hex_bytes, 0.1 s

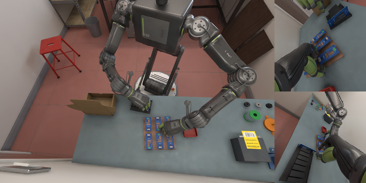R -15 725 283, 11 99 -11, 92 -14 -35, 5, tips 15 33 124, 16 60 125, 6 44 75, -10 40 66, -22 39 59. L 123 802 154, -1 99 -11, 100 1 1, 27, tips 16 -18 106, 16 -75 107, 6 -43 74, -10 -40 66, -22 -39 60. Base. Camera 813, -7 88 46, 100 8 0

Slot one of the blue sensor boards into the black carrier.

7EA7E37E58347A0725F26800800800800800800800800800800800800800800800803802807800800800C637FF7BF801802841805800800800800800800800800800800800800
